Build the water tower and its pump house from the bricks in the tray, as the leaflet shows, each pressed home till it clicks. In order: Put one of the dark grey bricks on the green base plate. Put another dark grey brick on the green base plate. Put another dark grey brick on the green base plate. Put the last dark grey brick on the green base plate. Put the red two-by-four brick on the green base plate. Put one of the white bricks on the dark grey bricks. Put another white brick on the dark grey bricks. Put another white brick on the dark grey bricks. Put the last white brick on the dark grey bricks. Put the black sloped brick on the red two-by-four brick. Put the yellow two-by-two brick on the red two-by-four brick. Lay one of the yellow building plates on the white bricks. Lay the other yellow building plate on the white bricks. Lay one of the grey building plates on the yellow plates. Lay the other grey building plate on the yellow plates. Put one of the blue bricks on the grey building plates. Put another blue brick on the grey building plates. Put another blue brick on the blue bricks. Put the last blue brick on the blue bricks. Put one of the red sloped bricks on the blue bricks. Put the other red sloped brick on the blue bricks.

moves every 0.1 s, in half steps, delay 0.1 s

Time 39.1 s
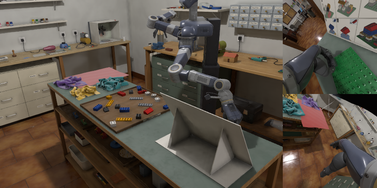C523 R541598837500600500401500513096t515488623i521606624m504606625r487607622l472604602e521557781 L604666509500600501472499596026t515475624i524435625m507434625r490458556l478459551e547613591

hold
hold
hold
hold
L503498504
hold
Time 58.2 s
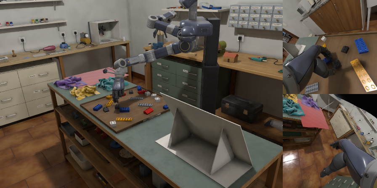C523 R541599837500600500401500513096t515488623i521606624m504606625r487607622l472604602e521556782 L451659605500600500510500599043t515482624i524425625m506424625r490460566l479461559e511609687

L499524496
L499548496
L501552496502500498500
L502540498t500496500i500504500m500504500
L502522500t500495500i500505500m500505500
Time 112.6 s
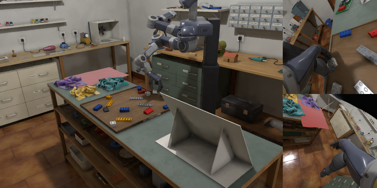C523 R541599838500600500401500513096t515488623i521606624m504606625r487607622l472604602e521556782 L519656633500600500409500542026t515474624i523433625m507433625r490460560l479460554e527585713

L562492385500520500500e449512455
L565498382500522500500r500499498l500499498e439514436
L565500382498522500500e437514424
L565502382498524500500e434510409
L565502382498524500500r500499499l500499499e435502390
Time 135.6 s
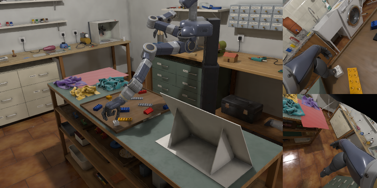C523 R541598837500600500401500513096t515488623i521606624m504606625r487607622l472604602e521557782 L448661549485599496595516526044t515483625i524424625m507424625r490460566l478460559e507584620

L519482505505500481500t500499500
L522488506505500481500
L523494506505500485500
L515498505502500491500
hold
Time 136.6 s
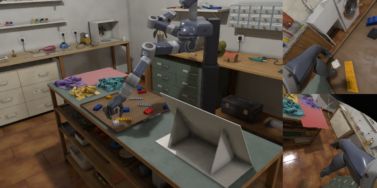C523 R541598837500600500401500513096t515488623i521606624m504606625r487607622l472604602e521557782 L454664550500600500595500532044t515482625i524424625m507424626r490460566l478460559e506586622

L502540502t500495500i500504500m500505500
L502520500
Lt500495500i500504501m500506500
Lt500495500i500504501m500506500
Lt500495500i500505500m500506500
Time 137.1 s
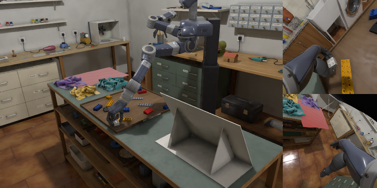C523 R541598837500600500401500513096t515488623i521606624m504606625r487607622l472604602e521557782 L454669550500600500594500534032t515477625i524429626m507431626r490460566l478460559e506588621

Lt500495500i500507500m500506500
Lt500500499i500507499m500501499
L504498501500498500500t500492498i499504499m499504498
Lt502480495i499507498m499508497r500500498l501500498
Lt503470490i498511496m499512495r500500497
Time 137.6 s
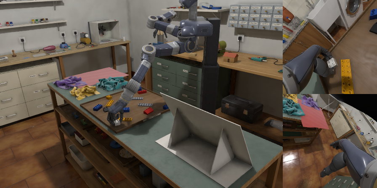C523 R541598837500600500401500513096t515488623i521606624m504606625r487607622l472604602e521557782 L454669550500600500594500535027t515476624i524433626m506434625r490460566l479460559e506588622

L500494500t503470490i498514496m499513495l501500497
L502474500i498515495m499515494r500500497
L512450500r500500497l500500498
L542436504500502500500r500500497l500500498
L574434504t503471490r500500497l500500498e492438524
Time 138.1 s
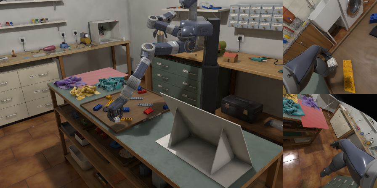C523 R541598837500600500401500513096t515488623i521606624m504606625r487607622l472604602e521557782 L457661550500600500594500534026t515474624i524433625m506434625r491460561l479460555e505582624

L603454505e498442513
L621480504500502500500r500499497l500499498e504456501
L629496504e508470490
L631500504502502500500e512478479
L630500500r499499499l500499498e516488468
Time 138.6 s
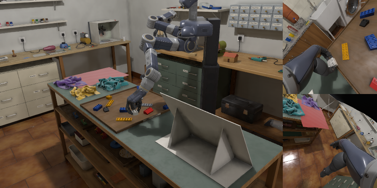C523 R541598837500600500401500513096t515488623i521606624m504606625r487607622l472604602e521557782 L488654551499600499594501533026t515474624i524433625m506434625r491459558l479459553e506570624

L631500496502502498500e521494459
L632500489502504498500e529498448
L629500484r500499499e537502438
L628500476500502500500e544508433
L626500468500502500500e552514429
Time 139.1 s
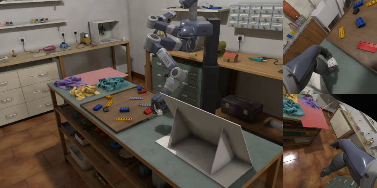C523 R541598837500600500401500513096t515488623i521606624m504606625r487607622l472604602e521557782 L523654548500600499595500531026t515474624i524433625m506434625r490458556l478459551e515570610

L623500463e560520428
L620500457502502500500e570522428
L619500451e580522430
L618498445500502500500e589524434
L616498444e597524441
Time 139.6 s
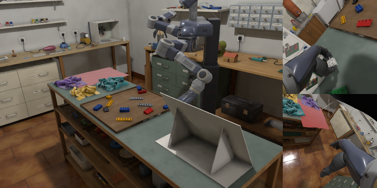C523 R541598837500600500401500513096t515488623i521606624m504606625r487607622l472604602e521557782 L555655535500600500596500529026t515474624i524433625m506434625r490458556l478459551e535575590

L612500444e601522451
L604502448e600526461
L591504454498502500500e594526472
L569510467e580524481
L545516477
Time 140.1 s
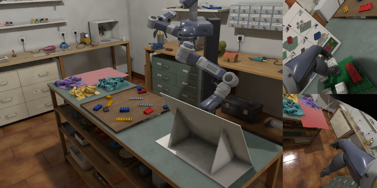C523 R541598837500600500401500513096t515488623i521606624m504606625r487607622l472604602e521557782 L581656522500600500596500528026t515474624i524433625m506434625r490458556l478459551e562582580

L522520490
L508520499
L502516502
L502514502
hold
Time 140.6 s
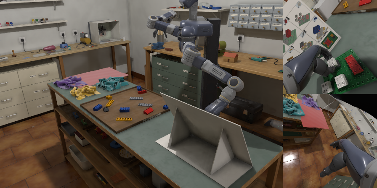C523 R541598837500600500401500513096t515488623i521606624m504606625r487607622l472604602e521557782 L584661520500600500596500528026t515474624i524433625m506434625r490458556l478459551e566586580

hold
hold
hold
L498504502500506500500
L497508505500510500500
L501510504
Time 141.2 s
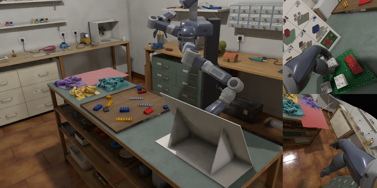C523 R541598837500600500401500513096t515488623i521606624m504606625r487607622l472604602e521557782 L583662521500600500597500525026t515474624i524433625m506434625r490458556l478459551e567587580

L502510502500502500500
L502512502
L502514502t502471490m500514495r500499500
L502520502
L502526502
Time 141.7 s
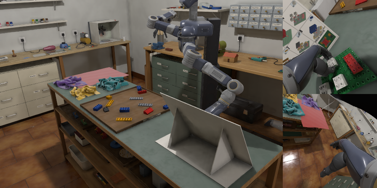C523 R541599837500600500401500513096t515488623i521606624m504606625r487607622l472604602e521557782 L583665521500600499597500524026t515474624i524433625m506434625r490458556l478459551e568589580

L502522502
hold
hold
L502510502
L502500502t502477493i499511497m500511496
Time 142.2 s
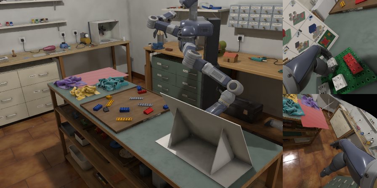C523 R541599838500600500401500513096t515488623i521606624m504606625r487607622l472604602e521557782 L583665521500600499597500524026t514474624i524433625m506434625r490457556l478459551e568590580

L502498502t501492498i500504499m500504499
Lt500501500i500499500m500499500
Lt500502500i500498500m500498500
L502500502t500503500i500497500m500497500
Lt500504500i500496500m500496500
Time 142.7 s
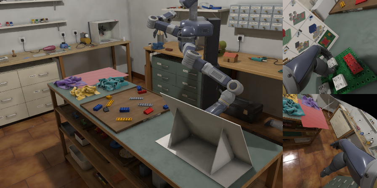C523 R541598837500600500401500513096t515488623i521606624m504606625r487607622l472604602e521557782 L583665521500600500597500524031t515477624i524431625m506432625r490457556l478459551e567589580

Lt500504500i500495500m500494500r500501502l500500503
Li500497500m500496500r500502506l500501503
Lt500501500r500501505l501502506
Lr500501503l500501504
L501494504r500500502l500500503
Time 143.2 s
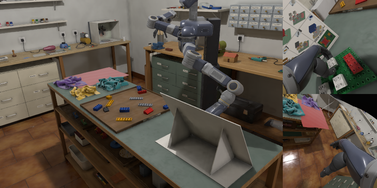C523 R541598837500600500401500513096t515488623i521606624m504606625r487607622l472604602e521557782 L583665521500600500597500524040t515481624i524427625m506426626r490459562l479460556e567589580

L493476507t500499500r500500502l500500502e482476501
L483456515t500501500i500498500m500498500r500500502e464458503
L452456539500498500500r500500502
L422470563500496500500r500500502l500500501
L405484577500496500500
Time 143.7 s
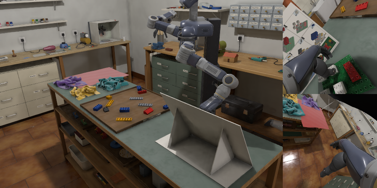C523 R541598837500600500401500513096t515488623i521606624m504606625r487607622l472604602e521557782 L573657528500600499597500525042t515482624i524425625m506425626r490459565l478460558e551580583

L399494582502496500500r500501502e386468552
L399498582502494500500l501501501e395468560
L401498582502494502500e403470569
L401500582500494502500e411470578
L397500580500494500500e419470587
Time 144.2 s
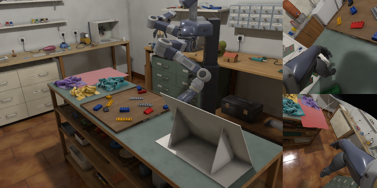C523 R541598837500600500401500513096t515488623i521606624m504606625r487607622l472604602e521557782 L545656550500600499595500530042t515482624i524425625m506424626r490460566l479461560e523572600

L394498575502494500500e424470596
L391498571502494500500e434472602
L391500567500494500500e446474604
L389500561500494500500e457474606
L387498558500494500500e467476606
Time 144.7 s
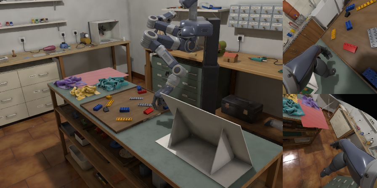C523 R541599837500600500401500513096t515488623i521606624m504606625r487607622l472604602e521557782 L515656569501600500593500536042t515482624i524425625m506424626r490460566l479461560e506564628

L384498554500494502500e476480600
L381498551500494502500e485484592
L378498545500494500500
L378498541500494500500e488518588
L377500537500494500500e491524573
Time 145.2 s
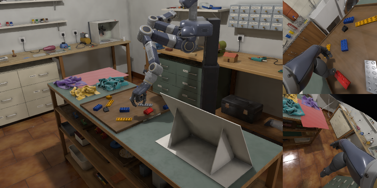C523 R541598837500600500401500513096t515488623i521606624m504606625r487607622l472604602e521557782 L481656583500600500591499541042t515482624i524425625m506424626r490460566l479461560e501562653

L376500533500494500500e497514549
L376498533500494502500e500508531
L378498533498494502500e498516523
L382500530498494502500e495530519
L393504528e492544512
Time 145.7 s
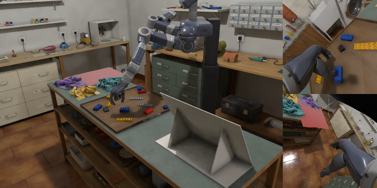C523 R541599837500600500401500513096t515488623i521606624m504606625r487607622l472604602e521557782 L447656592500600500589500546042t515482624i524425625m506424626r490460566l479461560e501567662

L415510522500496500500e493546503
L444516515e493542497
L469518508500498502500e495532493
L488512502
hold
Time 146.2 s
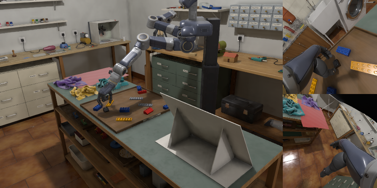C523 R541599837500600500401500513096t515488623i521606624m504606625r487607622l472604602e521557782 L433660596501600500588499548042t515482624i524425625m506424626r490460566l479461560e499576662

hold
L504500499
L502504500
L502524498
L502544498
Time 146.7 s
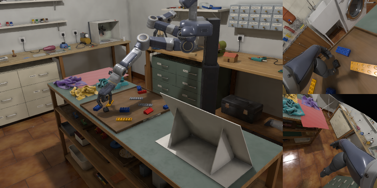C523 R541599837500600500401500513096t515488623i521606624m504606625r487607622l472604602e521557782 L432662596500600500588500548042t515482624i524425625m506424626r490460566l479461560e499578661

L504550497
L502540500t500495500i500504500m500505500e498524488
L502522502i500505500
Lt500495500i500505500m500506500
Lt500496500i500505500m500506500
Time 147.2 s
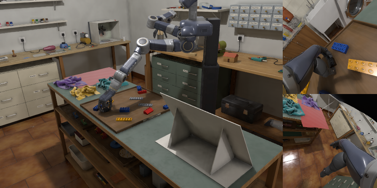C523 R541598837500600500401500513096t515488623i521606624m504606625r487607622l472604602e521556782 L432671596500600500588500548033t515478624i524429625m506429626r490460566l479461560e499583659

Lt500496500i500505500m500506500
Lt500495500i500505500m500506500
Lt501495499i499502499m500503499
Lt502484496i499506498m499507497r500500498l500499498
L504500499t503473491i498511496m499511494r500500497l500500497
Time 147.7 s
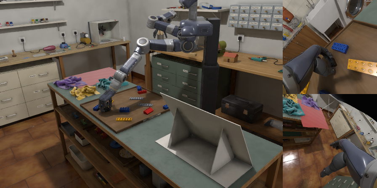C523 R541599837500600500401500513096t515488623i521606624m504606625r487607622l472604602e521556782 L432671596500600500588500548028t515476625i524433625m506433626r490460566l479461559e499583659

Lt503471490i498514496m499513494l501500497
L504494499i498515496m500514494r500500497l501500497
L504472497r500500497
L509448496500498500500r500500497l500500498
L538432487500490500500t502472490r500500497l500500498e506446519
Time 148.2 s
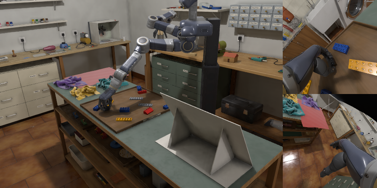C523 R541598837500600500401500513096t515488623i521606624m504606625r487607622l472604602e521556782 L433666595500600500588500548026t515474624i523433625m507434625r491460561l479461555e499579660

L573430476500484500500
L601452465500478500500r500500497l500499498
L617478460500474500500e508462509
L624496456500472500500e506470499
L626500454500472500500m499514495r499499499l500499499e504478491
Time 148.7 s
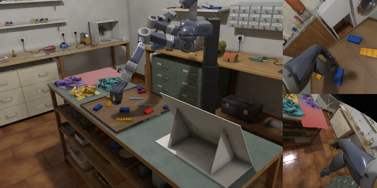C523 R541598837500600500401500513096t515488623i521606624m504606625r487607622l472604602e521556782 L459655586499600500575501566026t515474624i524433625m507434625r491461558l479460552e501565664

L626502454500470498500e502490489
L626500456502468498500e499498486
L626500458502468498500r500498499l500499499e497502482
L626500456500468500500e495504474
L626500454500466500500e495510464
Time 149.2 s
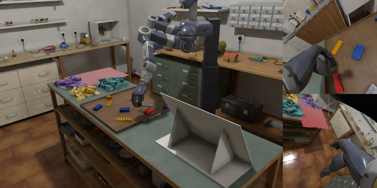C523 R541598837500600500401500513096t515488623i521606624m504606625r487607622l472604602e521557782 L493655574500600500553500585026t515474624i524433625m507433625r490458557l478458551e501564659

L624502456500466500500e495512460
L624500456500466500500r500499499e497512450
L624500456500466498500e501512439
L624500456500466498500e505514430
L624500456500466500500e508516425
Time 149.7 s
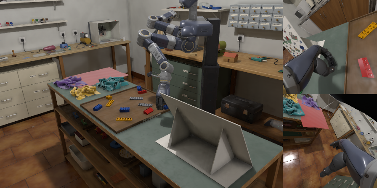C523 R541598837500600500401500513096t515488623i521606624m504606625r487607622l472604602e521556782 L527655562500600500523500597026t515474624i524433625m507433625r490457556l478458551e501568644

L624500456500468500500e515516418
L624500458500468500500e524516412
L624498456500468500500e528516413
L624498456500470498500e538516411
L624500458500472498500e548514410
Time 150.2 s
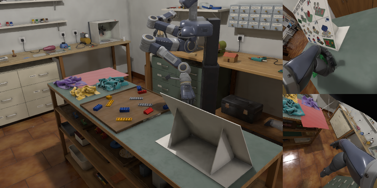C523 R541598837500600500401500513096t515488623i521606624m504606625r487607622l472604602e521557782 L560655550500600500493500600026t515474624i524433625m507433625r490457556l478458551e508572620

L622500459500474500500e553514413
L613504461500476500500e557518422
L599508465500480500500e555520435
L573516476500486498500e544520453
L546520485498492498500
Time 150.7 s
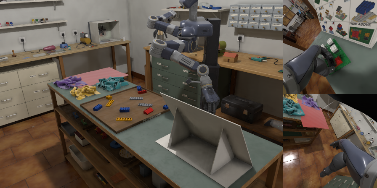C523 R541598837500600500401500513096t515488623i521606624m504606625r487607622l472604602e521557782 L589658540500600501473499596026t515474624i524433625m507433625r490457556l478458551e523577600

L521524494498496500500
L508522499
L502518502
L502514502
hold
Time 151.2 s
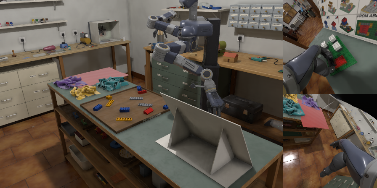C523 R541598837500600500401500513096t515488623i521606624m504606625r487607622l472604602e521557782 L591663540500600500472500596026t515474624i524433625m507433625r490457556l478458551e525582597

hold
hold
L498504500500504500500
L496508499500506500500
L498508498
L502508500
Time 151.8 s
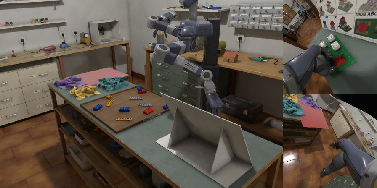C523 R541598837500600500401500513096t515488623i521606624m504606625r487607622l472604602e521557782 L590665539500600500474500597026t515474624i524433625m507433625r490457556l478458551e525583597

L502510502
L502510502
hold
L502510502
hold
